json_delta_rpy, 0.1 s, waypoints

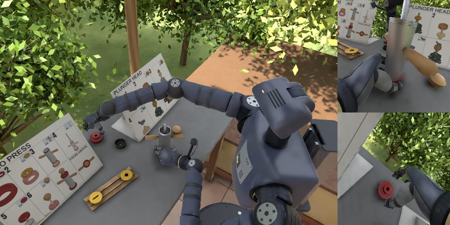R 774 -274 879, 0 0 -100, 92 -40 0, 78, tips 15 0 124, 24 93 125, 6 94 126, -10 40 66, -22 39 59. L 413 -224 839, 18 -75 -64, -98 -6 -21, 64, tips 18 -15 124, 21 -98 125, 1 -90 130, -10 -40 65, -22 -39 59. Base. Camera 384 550 1858, 2 -71 -70, -100 -6 3

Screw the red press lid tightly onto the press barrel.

{"right": {"position": {"x": -0.1, "y": -0.6, "z": -10.7}, "rotation": {"roll": -0.1, "pitch": 0.0, "yaw": 0.2}, "grip": 0.75, "thumb": {"thumb_x": 0.0, "thumb_y": 6.0, "thumb_z": 1.0}, "index": {"index_x": 0.0, "index_y": -3.5, "index_z": 1.0}, "middle": {"middle_x": 0.0, "middle_y": -1.4, "middle_z": 0.0}, "ring": {"ring_x": 0.0, "ring_y": -0.2, "ring_z": -0.1}, "little": {"little_x": 0.3, "little_y": 0.2, "little_z": -0.6}}, "left": {"position": {"x": 0.1, "y": 0.1, "z": -1.0}, "rotation": {"roll": -0.3, "pitch": 0.5, "yaw": 0.0}, "grip": 0.53, "thumb": {"thumb_x": -0.3, "thumb_y": -13.4, "thumb_z": -1.4}, "middle": {"middle_x": 0.1, "middle_y": 14.5, "middle_z": -1.3}, "ring": {"ring_x": 0.0, "ring_y": -0.1, "ring_z": 1.5}, "little": {"little_x": 0.2, "little_y": 0.0, "little_z": 0.0}}, "base": {"forward": 0.9, "left": 0.0, "turn_left": 0.0}}
